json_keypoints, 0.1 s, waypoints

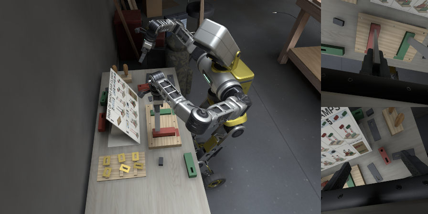R 386 -359 329, 39 -14 -91, -34 -94 0, 110. L 404 49 256, 0 0 -100, -20 -98 0, 9. Base. Camera 606 785 1102, -19 -65 -74, -96 29 -1
{"right": {"points": [338.3, -341.4, 437.6, 407.9, -297.7, 328.6, 363.4, -419.9, 328.7]}, "left": {"points": [403.6, 48.6, 376.1, 400.9, 34.4, 256.1, 406.6, 62.8, 256.1]}, "base": [0.0, 0.0, 0.000]}

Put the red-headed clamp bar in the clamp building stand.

{"right": {"points": [337.7, -341.4, 437.7, 407.4, -297.7, 328.8, 363.0, -419.9, 328.9]}, "left": {"points": [403.6, 48.8, 375.9, 401.3, 39.0, 256.0, 405.0, 58.6, 255.9]}, "base": [-0.2, 0.0, 0.000]}
